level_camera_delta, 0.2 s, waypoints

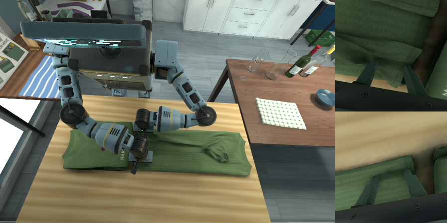R -65 872 188, 1 99 -14, -100 1 2, 54. L -66 873 365, 0 100 1, -100 0 3, 54. Base. Camera 890, 7 85 52, 100 -9 0

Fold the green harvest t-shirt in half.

R500502500502500500496 L500502500500499499496 B499500500
